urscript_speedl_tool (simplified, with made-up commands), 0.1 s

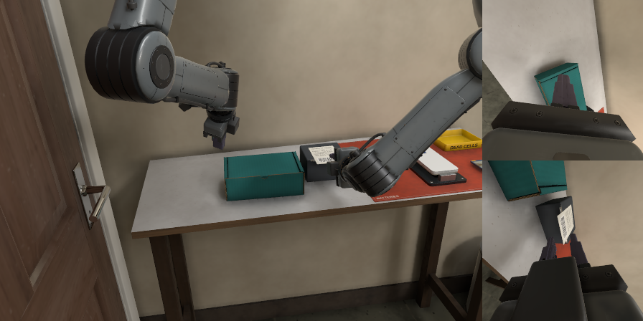R 223 470 936, -6 34 94, -2 -94 34, 30. L -87 398 955, -13 85 51, 40 -43 81, 0. Base. Camera 565, -3 43 90, 100 7 0

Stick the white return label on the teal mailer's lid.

right: speedl(in_tool([0.000, 0.000, 0.000, 0.00, 0.00, 0.00]), a=5)
right: rq_move(173)
left: speedl(in_tool([0.036, 0.025, 0.025, 0.13, -0.18, 1.01]), a=5)
left: rq_move(255)
set_base([0.000, 0.000, 0.00])
